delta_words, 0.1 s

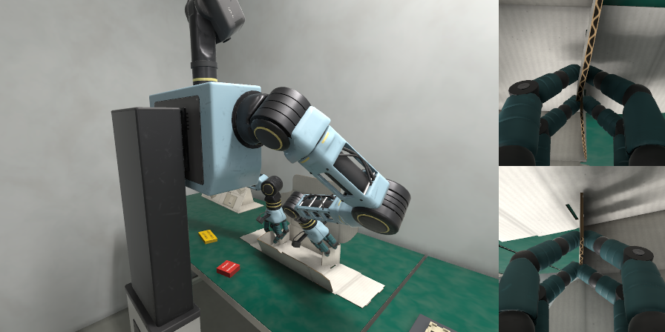R 269 450 807, 57 80 20, -34 0 94, 0, tips 18 -7 129, 19 6 130, -19 1 126, -19 -8 130. L 103 473 940, 10 99 8, -66 0 75, 0, tips 18 5 130, 19 -7 131, -19 -6 131, -19 6 130. Base. Camera 1337, 0 19 98, 100 2 0

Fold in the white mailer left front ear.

R right 1 down 8 near 1 tipnear 1 tipleft 2t500521486i500466474m500473481r500535475 L right 4 down 18 away 7 tipaway 0t501483491i500527483m500529482r500471481 B500500500
